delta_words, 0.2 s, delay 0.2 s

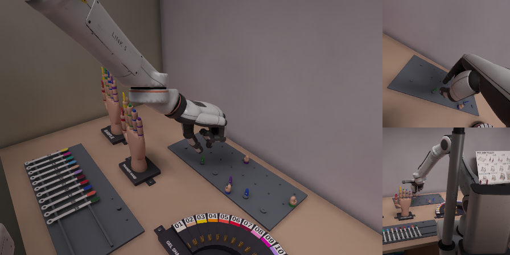R 49 460 620, 14 99 7, 85 -16 50, 3, tips 22 49 177, 23 84 178, 9 62 106, -14 57 94, -31 56 85. Base. Camera 548, 1 54 84, 100 -2 0

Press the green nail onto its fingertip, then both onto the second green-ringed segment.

R left 4 down 5 away 5 ccw 1 close 1t500500500i501500500m500500500r500500500l500500500
